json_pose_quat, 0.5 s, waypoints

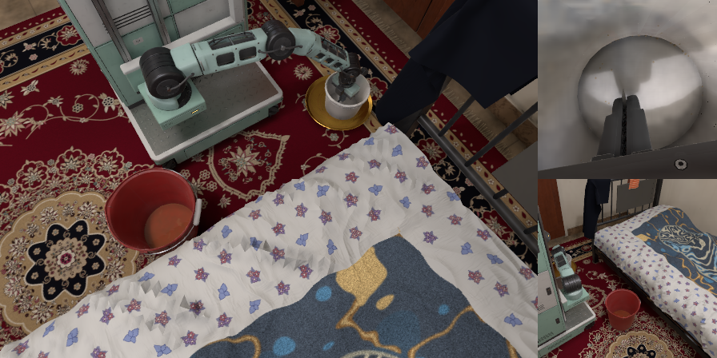R 397 543 45, -2 9 -100, 99 17 0, 2. Camera 1024 -233 1364, -33 21 -92, 53 85 0
{"arm": {"position": [0.397, 0.543, 0.045], "rotation": [0.034, -0.643, -0.765, -0.028], "gripper": 0.002}}

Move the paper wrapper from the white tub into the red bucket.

{"arm": {"position": [0.402, 0.526, 0.179], "rotation": [0.039, -0.621, -0.782, -0.024], "gripper": 0.000}}
